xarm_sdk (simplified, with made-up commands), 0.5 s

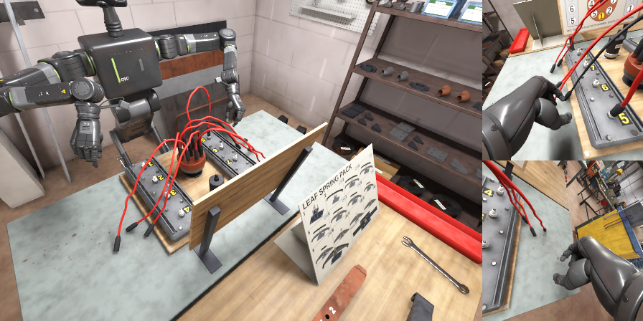R 467 -308 213, -9 -15 -99, 87 -50 0, 17, tips 15 24 125, 15 70 126, 6 43 74, -10 40 66, -22 39 60. L 466 279 121, 6 -45 -89, -99 -15 1, 16, tips 15 -25 124, 15 -69 126, 7 -44 74, -10 -40 66, -22 -39 60. Base. Camera 1198 -337 764, -53 50 -68, 66 75 5
right.set_servo_cartesian([466.6, -307.9, 213.0, -179.8, 9.9, 60.0])
right.set_gripper_position(154)
right.move_thumb(15.0, 24.1, 124.6)
right.move_index(15.5, 69.9, 125.8)
right.move_middle(6.3, 43.1, 74.1)
right.move_ring(-10.0, 40.0, 65.9)
right.move_little(-21.5, 38.7, 59.8)
left.set_servo_cartesian([465.5, 278.7, 120.7, 179.2, -27.2, -81.2])
left.set_gripper_position(146)
left.move_thumb(15.2, -24.8, 124.2)
left.move_index(15.2, -69.0, 125.6)
left.move_middle(6.5, -43.6, 74.1)
left.move_ring(-9.8, -39.9, 65.6)
left.move_little(-21.5, -39.1, 59.7)
base.move(0.0, 0.0, 0.0)

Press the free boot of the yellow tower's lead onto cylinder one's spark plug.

right.set_servo_cartesian([466.6, -307.9, 213.1, -179.8, 9.9, 60.0])
right.set_gripper_position(155)
right.move_thumb(15.1, 24.1, 124.6)
right.move_index(15.3, 69.9, 125.6)
right.move_middle(6.2, 43.3, 74.3)
right.move_ring(-10.0, 40.0, 65.5)
right.move_little(-21.2, 38.8, 59.0)
left.set_servo_cartesian([501.8, 364.2, 89.8, 179.2, -7.7, -70.7])
left.set_gripper_position(149)
left.move_thumb(15.3, -24.6, 124.2)
left.move_index(15.2, -68.8, 125.5)
left.move_ring(-9.9, -40.2, 65.6)
left.move_little(-21.2, -39.2, 59.2)
base.move(-0.1, -0.1, 0.0)
